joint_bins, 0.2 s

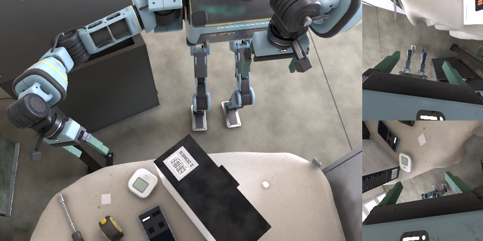R joints 104 73 -46 75 106 -97 22, 530 -509 112, 28 47 -84, -20 -83 -53, 110. L joints 160 7 -86 74 127 -107 74, 432 -6 293, 0 0 -100, 0 -100 0, 110. Torso joints 353. Camera 828 -241 919, -41 1 -91, 10 99 -4

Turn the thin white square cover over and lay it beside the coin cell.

151 114 101 122 119 123 123 255 128 128 128 129 128 128 128 255 129
